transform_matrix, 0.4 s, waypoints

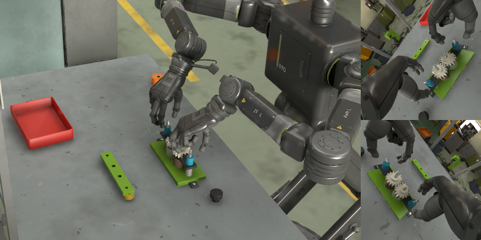R 434 -82 110, 1 0 -100, 91 41 1, 48, tips 15 15 124, 24 78 126, 6 78 125, -10 41 66, -22 40 59. L 435 71 111, 1 0 -100, -90 43 -1, 48, tips 15 -15 124, 23 -79 126, 6 -78 126, -10 -40 66, -21 -39 60. Base. Camera 1080 1219 1106, -39 -73 -57, -90 43 6
right matrix: -0.415 0.910 0.009 0.434 0.910 0.415 -0.002 -0.082 -0.005 0.007 -1.000 0.110; gripper: 0.048; thumb: 0.015 0.015 0.124; index: 0.024 0.078 0.126; middle: 0.006 0.078 0.125; ring: -0.010 0.041 0.066; little: -0.022 0.040 0.059
left matrix: -0.427 -0.904 0.006 0.435 -0.904 0.427 -0.001 0.071 -0.002 -0.006 -1.000 0.111; gripper: 0.048; thumb: 0.015 -0.015 0.124; index: 0.023 -0.079 0.126; middle: 0.006 -0.078 0.126; ring: -0.010 -0.040 0.066; little: -0.021 -0.039 0.060
base: 0.000 0.000 0.000

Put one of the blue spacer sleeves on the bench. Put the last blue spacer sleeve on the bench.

right matrix: -0.417 0.909 0.004 0.432 0.909 0.417 -0.002 -0.082 -0.004 0.003 -1.000 0.079; index: 0.024 0.079 0.126; little: -0.021 0.040 0.059
left matrix: -0.429 -0.903 0.000 0.433 -0.903 0.429 0.000 0.070 0.000 0.000 -1.000 0.080; gripper: 0.049; thumb: 0.015 -0.014 0.124; middle: 0.006 -0.077 0.126
